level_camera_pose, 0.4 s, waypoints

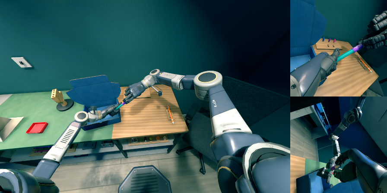R -111 466 385, -72 69 -8, -36 -47 -80, 19, tips 15 30 125, 24 64 125, 7 64 125, -10 41 62, -21 39 56. L -158 581 356, 86 49 -11, -9 -7 -99, 0, tips 54 -100 78, 23 -46 56, 6 -43 52, -12 -41 47, -28 -38 50. Base. Head -5 48. Camera 1485, 0 74 67, 100 0 0
R472617346428569492464453420019t500500500i500500500m500500500r500500500l500500500 L460645339586549489491493401000t500500500i500500500m500500500r500500500l500500500 B500500500 E500500

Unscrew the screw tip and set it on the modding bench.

R473616346428569492432427489019r500500503l500500503 Li500499499m500498500r500499499l500499499
